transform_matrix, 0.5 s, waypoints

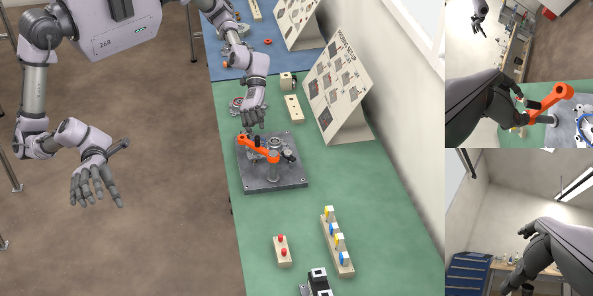R 569 -330 464, 88 -15 -44, 32 -50 80, 96, tips 15 -12 123, 26 105 124, 5 106 125, -16 106 122, -40 102 103. L 353 288 209, 50 0 -87, -30 94 -17, 20, tips 16 -22 125, 23 -71 126, 5 -44 74, -11 -40 66, -27 -38 60. Base. Camera 1423 -563 1333, -63 41 -66, 60 80 -7
right matrix: 0.345 0.315 0.884 0.569 0.851 -0.503 -0.152 -0.330 0.397 0.804 -0.442 0.464; gripper: 0.096; thumb: 0.015 -0.012 0.123; index: 0.026 0.105 0.124; middle: 0.005 0.106 0.125; ring: -0.016 0.106 0.122; little: -0.040 0.102 0.103
left matrix: -0.814 -0.295 0.500 0.353 -0.339 0.941 0.004 0.288 -0.472 -0.166 -0.866 0.209; gripper: 0.020; thumb: 0.016 -0.022 0.125; index: 0.023 -0.071 0.126; middle: 0.005 -0.044 0.074; ring: -0.011 -0.040 0.066; little: -0.027 -0.038 0.060
base: 0.000 0.000 0.000

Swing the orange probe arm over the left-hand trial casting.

right matrix: 0.343 0.317 0.884 0.569 0.851 -0.503 -0.150 -0.331 0.398 0.804 -0.442 0.465
left matrix: -0.816 -0.287 0.501 0.362 -0.332 0.943 -0.001 0.288 -0.473 -0.167 -0.865 0.176; thumb: 0.015 -0.021 0.125; little: -0.027 -0.037 0.059
